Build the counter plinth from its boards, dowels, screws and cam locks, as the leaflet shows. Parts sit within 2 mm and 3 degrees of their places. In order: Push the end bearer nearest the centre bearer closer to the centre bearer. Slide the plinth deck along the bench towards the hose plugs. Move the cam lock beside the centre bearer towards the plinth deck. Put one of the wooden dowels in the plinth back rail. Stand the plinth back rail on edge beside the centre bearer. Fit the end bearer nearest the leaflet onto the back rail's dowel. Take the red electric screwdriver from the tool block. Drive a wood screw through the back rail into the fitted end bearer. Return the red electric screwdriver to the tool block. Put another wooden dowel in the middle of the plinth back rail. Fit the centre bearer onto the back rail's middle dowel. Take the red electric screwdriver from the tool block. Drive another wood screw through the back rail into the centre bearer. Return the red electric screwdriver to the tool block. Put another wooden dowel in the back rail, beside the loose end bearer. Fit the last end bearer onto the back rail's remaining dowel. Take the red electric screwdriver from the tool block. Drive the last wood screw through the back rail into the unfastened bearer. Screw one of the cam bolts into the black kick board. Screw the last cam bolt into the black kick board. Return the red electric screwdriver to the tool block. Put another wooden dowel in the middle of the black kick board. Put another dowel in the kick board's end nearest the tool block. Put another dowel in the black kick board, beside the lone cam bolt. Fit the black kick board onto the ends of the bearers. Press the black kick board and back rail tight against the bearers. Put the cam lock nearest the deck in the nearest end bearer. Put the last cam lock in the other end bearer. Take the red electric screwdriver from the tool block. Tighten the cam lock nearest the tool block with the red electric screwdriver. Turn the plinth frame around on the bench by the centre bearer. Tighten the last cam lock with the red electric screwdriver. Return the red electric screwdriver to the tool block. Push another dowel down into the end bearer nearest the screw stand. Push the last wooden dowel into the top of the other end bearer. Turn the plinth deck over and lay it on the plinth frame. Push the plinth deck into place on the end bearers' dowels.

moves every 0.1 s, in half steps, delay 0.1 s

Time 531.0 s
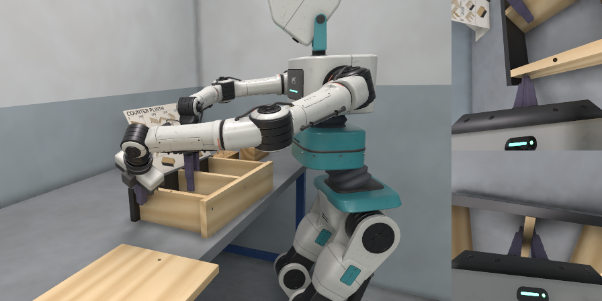C512 R471596539501600498549501587018e498521609 L439590497484576563576550458000e523532442

hold
hold
hold
R496500490 L510500518
R496500493 L508500511
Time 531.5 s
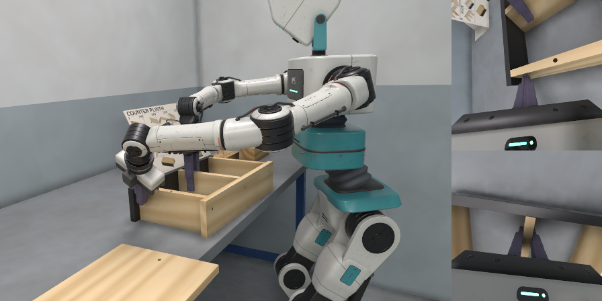C512 R471596539501600498549501587018e497521609 L439590497484577562576550458000e524532442

R499498496 L507500504
R499498499 L503500497
L497498489
L492494480
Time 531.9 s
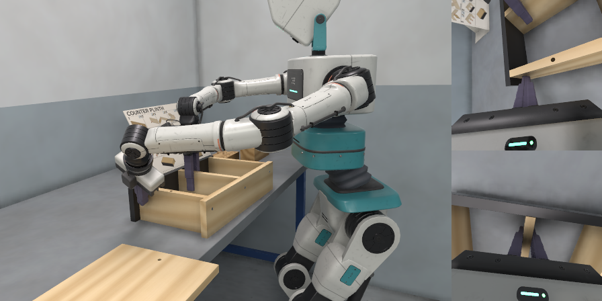C512 R471596539501600498549501587018e497521610 L440590496486576564576550458000e523532442

L487490476
L486490474
L490494484
hold
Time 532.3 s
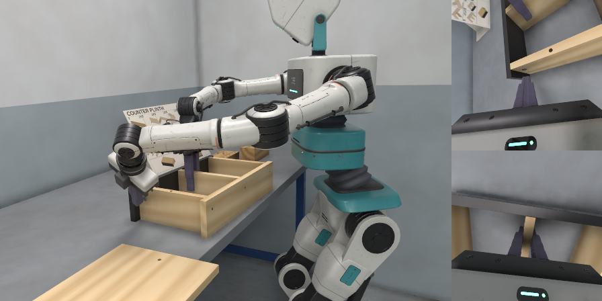C512 R471596539501600498549501587018e498521610 L437588491486575564576550458000e521531445

hold
hold
R499498499500500500526 L500466497
R499492499 L500432497
R500460500 L500418500
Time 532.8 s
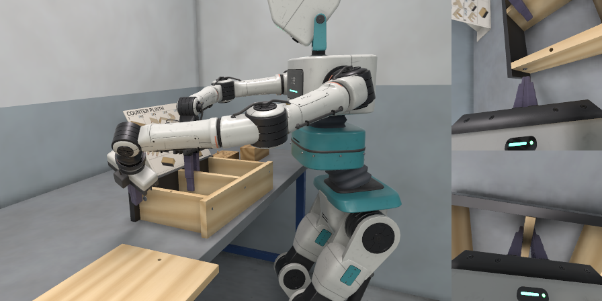C512 R471596539501600498549501587018e498521610 L437585491486575564576550458000e521530444

R500422500 L500426500
R500410506501502499500 L501454501
R497410511500506497486
R491412528494516494500 L500502500
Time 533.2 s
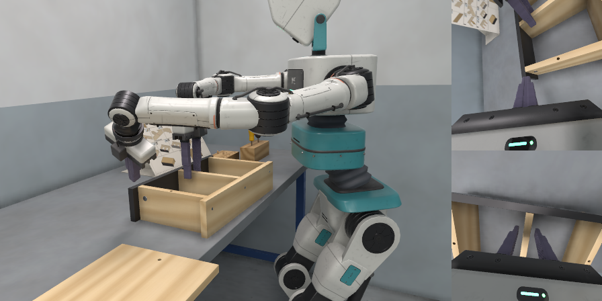C512 R471580539501600498550501587044e497511611 L437570491486576564576550458000e521523443

R488420548489526489500
R483444571486530486500
R476472586484530487500
R473494595486530489500e521508592
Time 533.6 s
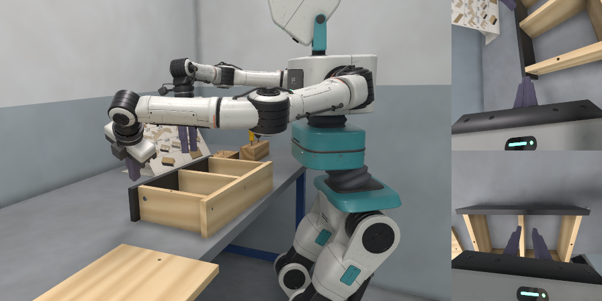C512 R468565549506599490563503577030e498508622 L437570491486575564576550458000e521523443

R473508595487530487500
R474526585487530487500
R478546572484532487500
R483568554484532487500
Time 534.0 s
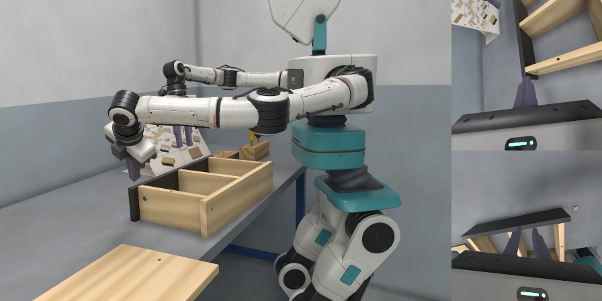C512 R462567569512597477580504560030e503512640 L437570491486575564576550458000e521523443

R487588538486532489500
R491600525486530489500
R494594520487526490500
R496558513494516494500
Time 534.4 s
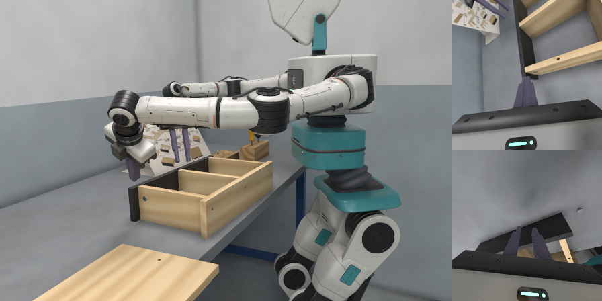C512 R459585578514592463592502539030e509523650 L437571491486575564576550458000e521523443

R499518504499506499500
R499500499
hold
R500500500
